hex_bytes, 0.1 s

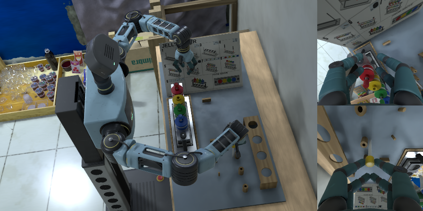R 132 1464 902, -2 93 37, -100 1 -7, 14, tips 18 -16 130, 19 15 131, -19 7 128, -19 -7 128. L -54 1361 1271, 0 100 0, 90 0 -43, 29, tips 19 23 131, 19 -23 131, -19 -22 131, -19 23 131. Base. Camera 1601, -11 79 61, 99 14 0

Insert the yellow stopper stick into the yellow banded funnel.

7CE80A79D800800800FFF8008337E88007B47D38007BC7D98008467D9800800800800800800BCC800800800800800800800800800800800800800800800
